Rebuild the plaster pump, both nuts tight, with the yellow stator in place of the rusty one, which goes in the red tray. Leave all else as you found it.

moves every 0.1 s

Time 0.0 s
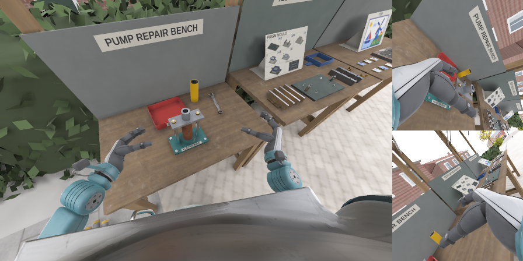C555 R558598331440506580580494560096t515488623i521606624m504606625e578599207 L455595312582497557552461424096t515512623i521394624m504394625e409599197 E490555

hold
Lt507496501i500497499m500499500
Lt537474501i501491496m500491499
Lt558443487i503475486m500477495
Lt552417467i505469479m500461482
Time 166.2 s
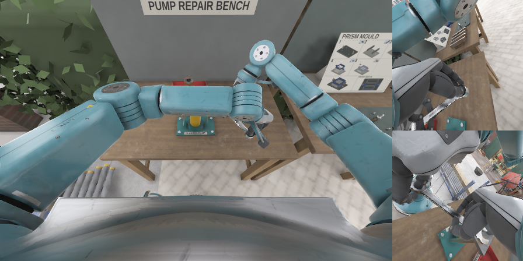C558 R534602333506600499415505447006t517531607i518561608m506544567e590567294 L552600310500600500415500448004t515463625i521444626m504444625e458556303 E500558

Li500506500m500505500
L500500500t501487496i500506497m500503498
Lt502479493i499510495m500503497
Lt502478492i499509494m500503497
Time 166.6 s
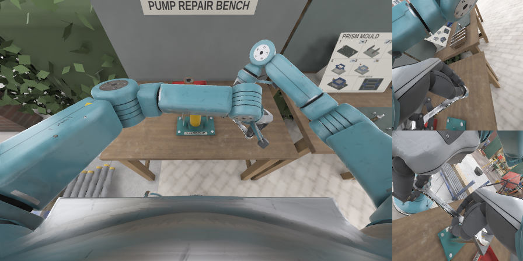C558 R534602333506600499415505447006t517531607i518561608m506544567e590567294 L552600310500600500415500448000t515462624i521448625m504447625e457555304 E500558

Lt503478491i499513493m501506496
Lt503476490i499517492m501508496
hold
hold
R500504501499500500500 L499504500499500500500
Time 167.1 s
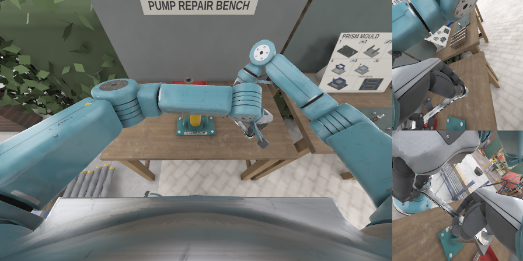C558 R534602333506600499415505447006t517531607i518561608m506544567e590567294 L552600310500600500415500448000t515460624i520447625m504447624e457555304 E500558

R499509501498500499500 L499508500498501499500
R499511501t500502497i501497499 L498510501
R498510501499501499500 L498508501
R498507502 L498507502499500500500
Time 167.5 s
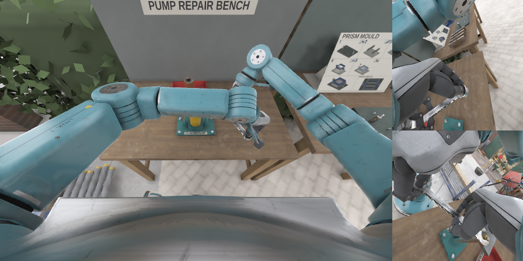C558 R534606333507600497415504448006t518531606i518561608m506544567e589568294 L551603310501600498414500448000t515460624i520447625m504447624e456557303 E500558

R498505502 L498506502
hold
R499501500
R500500500
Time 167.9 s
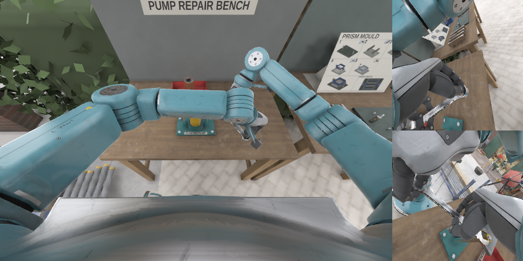C558 R533608334507600496415504448006t518531606i519561608m506544567e588568294 L550605311501600497414500448000t515461624i520448625m504447624e456558303 E500558

hold
L500500501
R499499501499499501500 L499500502499500501500
R497500503497499501500 L498499503498500501500
R496500504497499501500 L497499504497499501500
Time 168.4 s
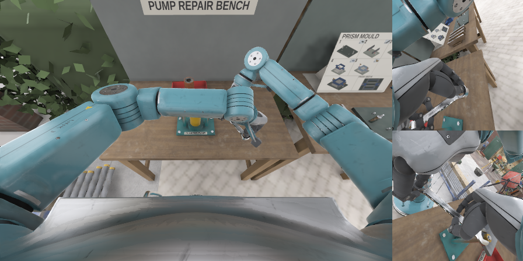C558 R533608334506600495415502447006t518531606i519561608m506544567e587568295 L550605312500600496414498448000t515461624i520448625m504447624e456558303 E500558

R496500504 L496500505498499501500
R496500504 L496501504
R495501504500500500500 L495502505
R495501505 L495502505
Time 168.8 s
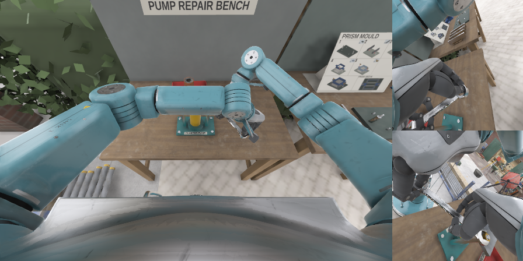C558 R531608336506600493415501447006t518531606i519561608m506544567e584567297 L548605314500600494415497447000t515461624i520448625m504447624e454557304 E500558

R495501505 L495501505
R496500504 L496500504
R496500503 L496500503
R496500503 L496500503
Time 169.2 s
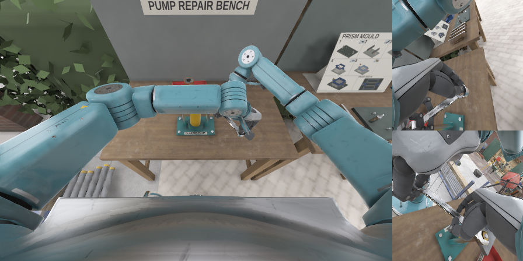C558 R529609338505600493415501447006t518531606i519561608m506544567e581567298 L546605315500600494415497448000t515461624i520448625m504447624e453558304 E500558

R496499503 L496500503
L498500502
R499499501
hold
hold
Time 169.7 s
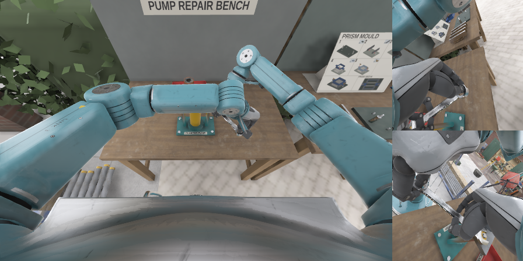C558 R528609339506600493415501447006t518531606i519561608m506544567e580566298 L545605316500600494415497448000t515461624i520448625m504447624e452558304 E500558

R496499498500505500500 L491500495500506500500
R493499496500511500500t499502498 L483500490500511500500
R491499496500513500500 L479500489500513500500t504475488i499517491e477496503
R490500496500513500500 L477501489499514501500t504472486i499520489m500509495
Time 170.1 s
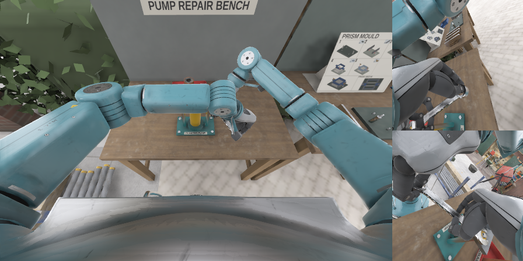C558 R526609337505600493409501457006t518531606i519561608m506544567e582569296 L540605313499600495409497458000t515460624i521447625m504447625e445557305 E500558

R490500497500513500500 L477501490499514501500t504469483i498522488m500510494
R490500497500513500500 L476501491500514500500t504468483i497523488m501511494
R491499498500513501500 L476500492500514500500
R491499498500513501500 L475500493500514501500i497524487
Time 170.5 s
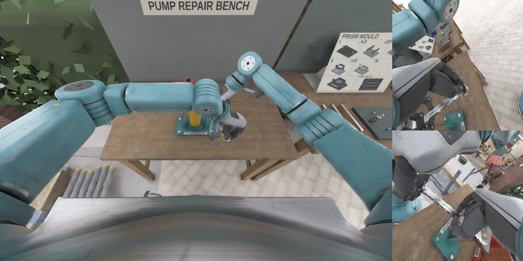C558 R522609336503600492403501475006t518531606i519561608m506544567e585572294 L531606309498600495403497477000t516459623i521447625m505447624e436557305 E500558

R491500499500513500500 L475500494499514501500
R490500500500513500500 L475501495499514501500
R491500500500513500500 L474501496500514501500
R491500500500513500500 L474501498500514501500
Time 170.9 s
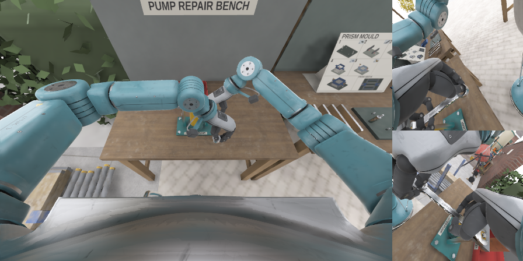C558 R517609335501600492400500494006t518531606i519561608m506544567e586574291 L521606307497600496400497497000t516459623i522447625m506446625e427556304 E500558

R491500501500513500500 L474501499499514501500
R491500502500513500500 L473501500499514501500
R491500502500513500500 L473501502500514501500
R492500502500512499500e502501499 L474501503500514501500
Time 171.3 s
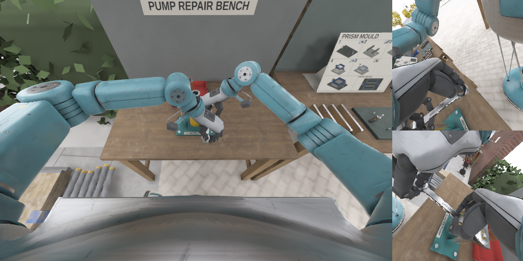C558 R513609335499600492401500513006t518531606i519561608m506544567e586576290 L511606307496600496402497517000t516459623i522446625m506446625e420555303 E500558

R496500502500508499500 L483501502500509501500
hold
L496501501
hold
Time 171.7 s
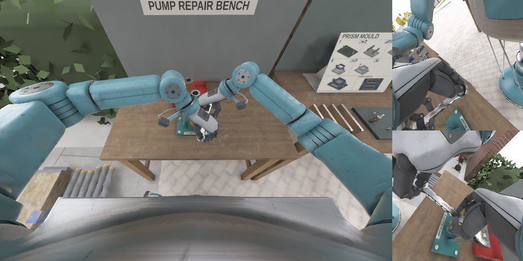C558 R511608336498600492402500520006t518531606i519562608m506544567e587576290 L508605308496600497403497525000t516459623i522446625m506446625e418555302 E500558

R501500501500500500500 L496501501
R499500501500503500500 L491501502500504501500
R497500502500506500500 L486501503500507501500
R498500502500505500500 L488501503500506501500
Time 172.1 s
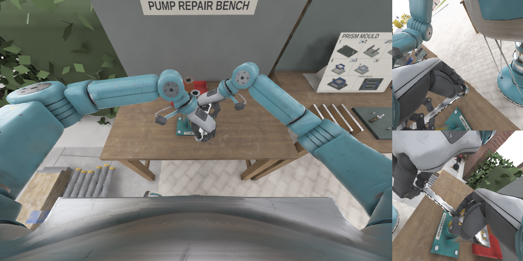C558 R510608336497600492403499525006t518531606i519562608m506544567e586577290 L505605308496600497405497530000t516459623i522446625m506446625e416555302 E500558

L492501502
hold
R502500501500500499500
hold
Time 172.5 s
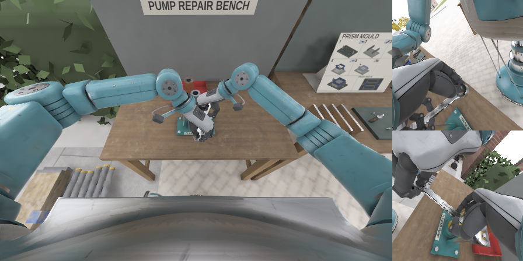C558 R510608336497600492404499527006t518531606i518562608m506544567e586577289 L504605309496600497405497532000t516459623i522446625m506446625e416555301 E500558

R501500501 L496501501
R499500502500504499500 L491501503500504501500e496496500
R497500502500507499500 L486501504500507501500
R497500502500506500500 L487501504500506501500
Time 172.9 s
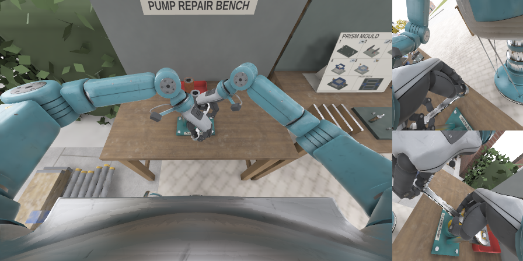C558 R509608336497600492405500532006t518531606i519562608m506544567e586577289 L502605309495600497407497537000t516459623i522446625m506446625e415554301 E500558

hold
hold
hold
R499500502500503499500 L491501503500503501500
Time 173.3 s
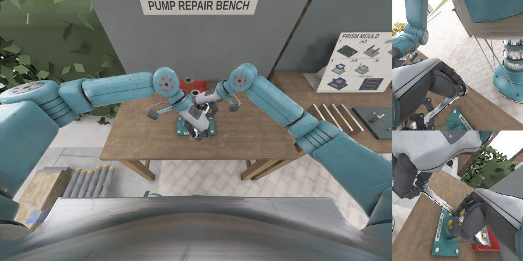C558 R508608336496600492406499534006t518531606i519562608m506544567e586577289 L501605309495600497408497539000t516459623i522446625m506446625e414554301 E500558

R497500503500506499500 L486501505500507501500
R498500502500505499500 L487502505m499513493
L492502503500502501500
hold
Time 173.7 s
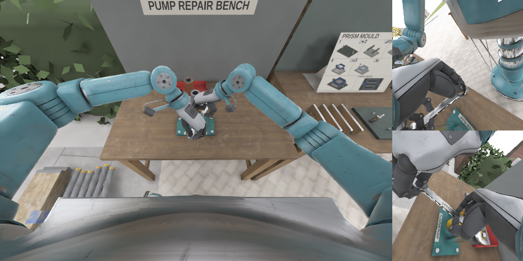C558 R507608337496600493408500540006t518532606i518562609m506544567e585578289 L498605311495600497410497544000t516459623i522446625m508446625e413554301 E500558

hold
R499501502500503500500t499502499i500494498m500500499 L491501504500503501500
R497501503500506500500t499503498i500493497m500500498 L486501506500506501500
Rt499504498i501492497m500500497 L488501505500505501500
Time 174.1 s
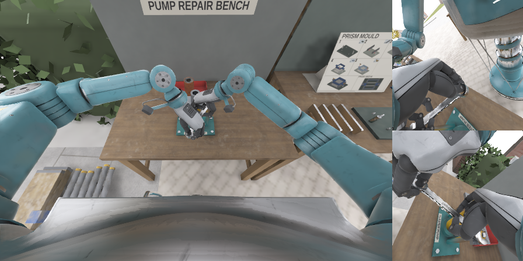C558 R506608337496600493410499544006t517532606i518562609m506544566e585578289 L496605311495600497412497548000t516459623i522446625m508446625e413554301 E500558

L492501504
Rm500501498
R501501501
R501501501500501499500 L495501502501501501500m497514493
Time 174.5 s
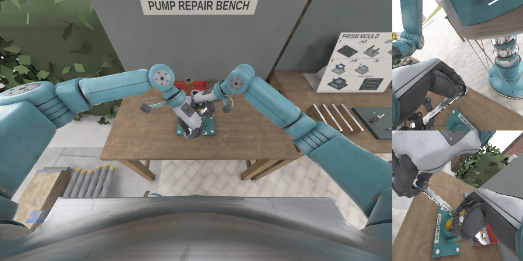C558 R506608338495600493411499545006t517532606i518562609m506545564e584578289 L495605312495600497413497550000t516459623i522446625m508446625e413554301 E500558

R499501502500504499500 L491501505501504501500
R498501503500506499500 L487501507500506501500
R498501503 L489501506500504501500t504470484m496515492
hold
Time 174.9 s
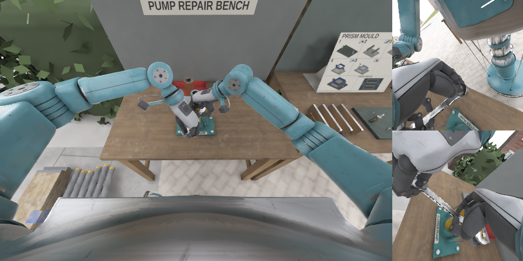C558 R505608338495600493413500550006t517532606i518562609m506545563e583579289 L492605313495600498416497555000t517459623i522446625m509446625e412554300 E500558

hold
R501501501500500500500
R501501501500501500500 L495501503500501501500
R500501502500503499500 L491501505500503501500
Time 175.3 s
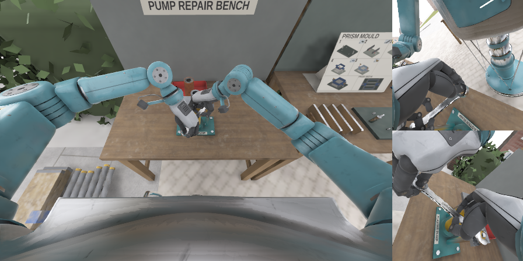C558 R505608338495600493414499551006t517532606i518562609m506545563e584579289 L492605313495600498417497556000t517459623i522446625m509446625e412554300 E500558

R498501503500505499500 L488501507500505501500
R498501503500504499500 L489501506500504501500
Lm496515491
hold
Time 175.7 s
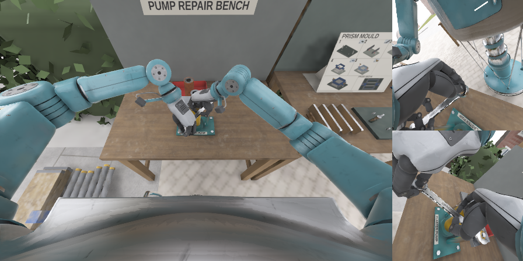C558 R504608339495600493417500555006t517532606i518562609m506545563e582579289 L490605315495600498420498560000t517459623i522446625m507446625e412554300 E500558

Rt499503498i501491495m500500499
R501501501500500500500 L495501503501501501500t505470484m498514493
R500501502500503500500 L492501506501503501500
R499501503500505500500 L489500508501505501500m500512494
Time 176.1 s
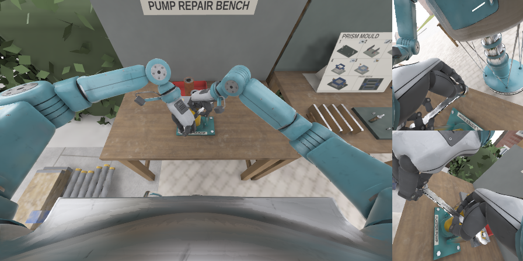C558 R503608339494600493418499558006t517532606i518562609m506545563e582579289 L489605315495600498422497562000t517458623i522445626m502448624e412554300 E500558

R499501503500504499500 L490500507500504501500m502506497
hold
Lt503472485i496527485m501509495
hold
L495501503
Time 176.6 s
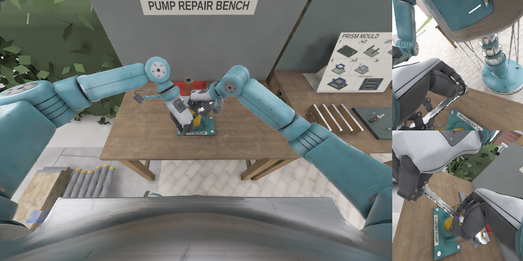C558 R503608339494600494420499560006t517532606i518562609m506545563e582580289 L487605316495600498423498564000t517457623i522445626m503447625e412554301 E500558

R500502503500502499500 L492501505501503501500
R499502503500504499500 L490501507501505501500
R500501503 L491501507
hold
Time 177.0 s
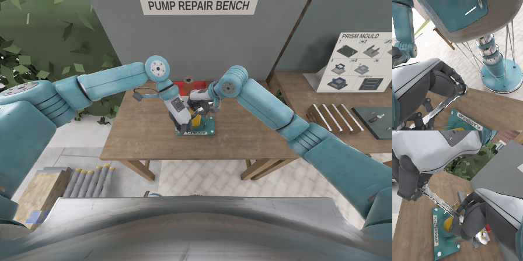C558 R502608340494600494422500562006t517532606i518562609m506545563e581580289 L486605317495600498426497567000t517457623i522444626m503447625e413554301 E500558

hold
hold
R502501501500499500500 L499501501501498501500
R503501501 L502501498501495501500t502473486
R503501500500498499500 L505500496500494501500e498497500
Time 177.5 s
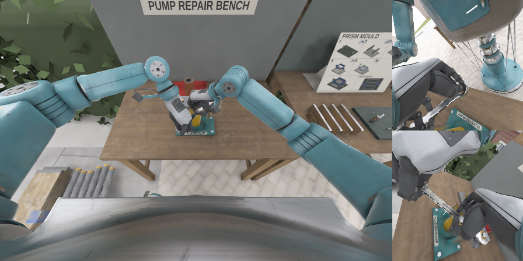C558 R502608340494600494421499562006t517532606i518562609m506545563e581580289 L487605317495600499424497565000t517458623i522445625m503447624e412554300 E500558

R503501500500497499500 L507500495500494501500
L506500496500496500500
Lt502470484i496525486
Lt502473486i497523487m502507496
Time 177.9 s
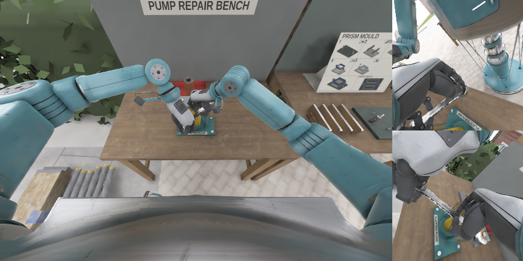C558 R503608339495600493420500560007t517531606i518561609m506545563e582580289 L489606315494600498420496560000t516459624i522446625m503448624e412553300 E500558

Lt500480491i497519491m502505498
Lt501475488i497522488m502507496
L499500501500501500500t500480491i498519491m501505497
L497500501500502500500t501476489i497521489m500507496
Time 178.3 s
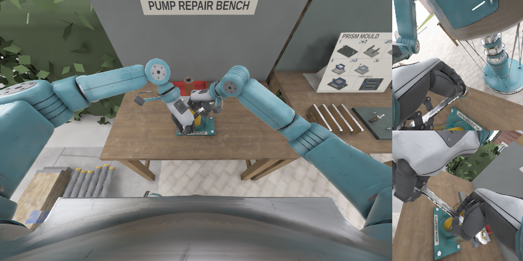C558 R503608339495600493420500560007t517531606i518561609m506545563e582580289 L488606316495600498421497561000t516459624i521446625m504447624e412553300 E500558

R499500499 L496499498t501473487i497523488m500508496
R497500496 L495499495t501474488
R497500495 Lt501473487
L496500496t502470484i497525486m502509495
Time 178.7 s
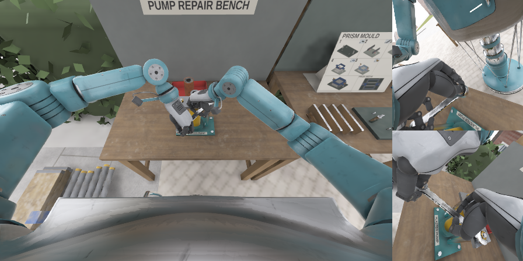C558 R502608338495600493420500560007t517531606i518562609m506545563e581580289 L487605315495600499421497561000t516459624i522447625m503448624e410553299 E500558

hold
L498500498
L498500497500500501500
R499499495502500502500 L498500493501500502500
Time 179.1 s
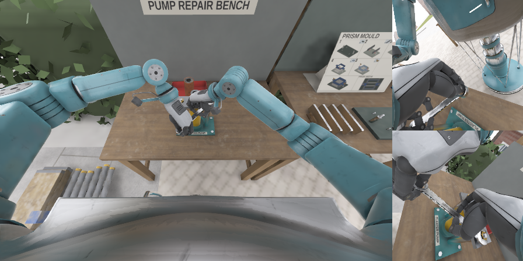C558 R502608338495600494420500560007t517532606i518562609m506545563e581580289 L487605314494600499421496561000t515460624i521447625m505447625e410553299 E500558

R498497490503500503500 L497499489503500503500
R496496486 L496497486
R496494485501499501500 L496496485
R501495486501494500500 L505497484500494501500
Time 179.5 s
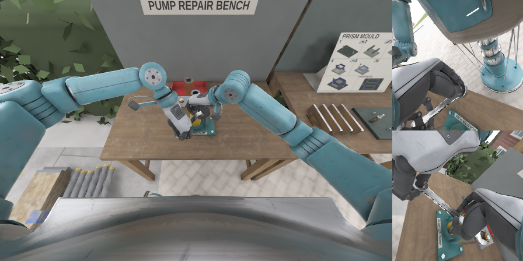C558 R501607333492600496419496559007t517531606i518561609m506545563e583582287 L486604309492600502421493560000t515460624i521447625m505447625e408552299 E500558

R509497490500488500500 L518498484500488501500
R514499493500484500500 L527499486500485500500
R515499494500484500500 L530499487500484500500t504469484m500511494e511500505
R515499494500484500500 L530500489499484500500e513499506
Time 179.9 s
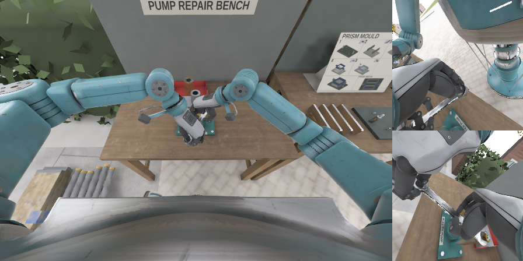C558 R506606329494600495408496540007t517531607i518561609m506545563e588580286 L497604303491600500409492542000t515460624i521447625m506447625e411553300 E500558

R515499495500484500500 L530499490499484499500e517499507
R516499497500484500500 L531500493500484499500t503472486i498522488m499511494
R516499498500484500500 L532500495500484500500t502477490i498519491m498509496
R516499499500484500500 L532500496500484500500t502478490i498518491
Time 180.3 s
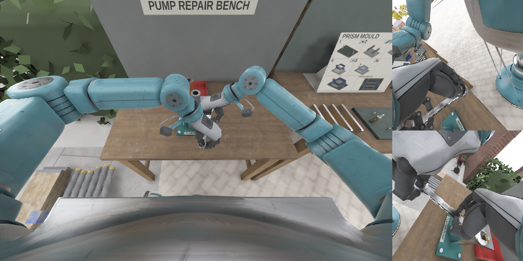C558 R513606328495600493402496517007t517531607i518561609m506545563e592577286 L510604300491600497402492520000t515460624i522447625m504447625e419553303 E500558

R516499499500484500500 L532499497500484500500t502475488i498519490
R517500500500484499500 L532499500500484499500t503472486i496521489m501509495
R516500501500484499500 L532500502500484499500t504469484i496523488
R516500502499484500500 L532500504500484500500i498524487
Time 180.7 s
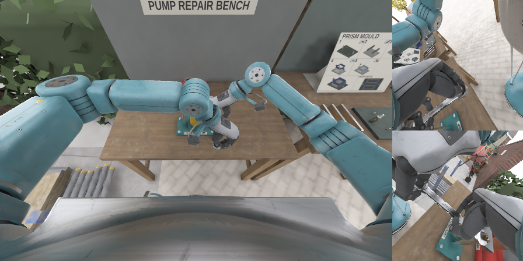C558 R520606328497600492400497494007t517531607i518561608m506545563e594575287 L524604300492600495400492496000t515460624i522447625m504447625e430554305 E500558

R516499503500484500500 L531500505500484500500m501510494
R515500504500484500500 L531500507500484500500
R514500505500484499500 L530501509500484500500
R513501507500484499500 L527502513500484499500
